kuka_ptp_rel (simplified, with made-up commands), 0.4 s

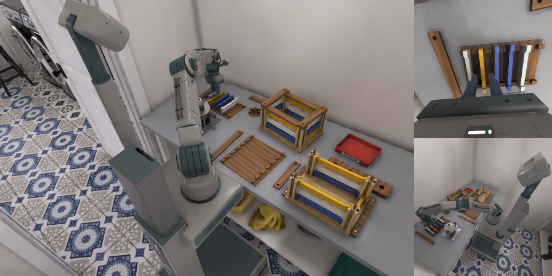R joints -51 58 -29 63 27 65 27, 592 392 72, 0 0 -100, -9 -100 0, 26. Torso joints 542. Base. Camera -327 -549 975, 47 55 -69, 67 -73 -13

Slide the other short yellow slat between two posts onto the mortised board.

PTP_REL {A1 0.42, A2 2.59, A3 1.10, A4 0.72, A5 0.63, A6 -3.40, A7 -0.19}
